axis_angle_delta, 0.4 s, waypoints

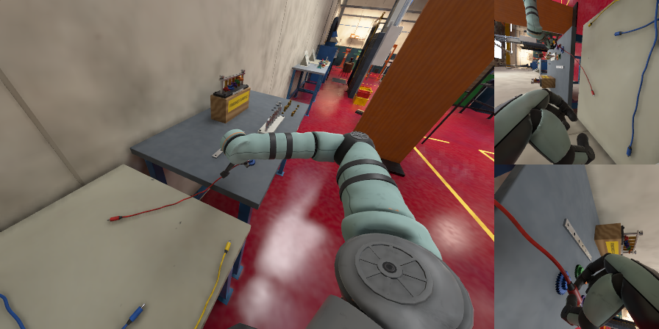R 529 -379 141, -10 -56 -82, 98 -17 0, 3, tips 15 27 91, 16 48 92, 6 38 54. L 437 336 237, 56 11 -82, -19 98 0, 13, tips 14 -22 90, 14 -58 92, 6 -37 62. Base. Head -38 31. Camera 160 -54 531, 57 -52 -63, -60 -79 11

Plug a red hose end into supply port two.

right position: -0.1 0.0 0.0; gripper: 0.0; thumb: 0.0 0.4 -0.1; index: 0.1 -0.4 -0.2; middle: 0.0 0.0 0.0
left position: -2.7 -3.8 1.0; rotation: 0.01 0.00 1.00 14.2; gripper: 1.3; thumb: 0.0 -0.1 0.0; index: 0.0 0.0 -0.1; middle: 0.0 0.0 0.0
base: 0.0 0.0 0.0
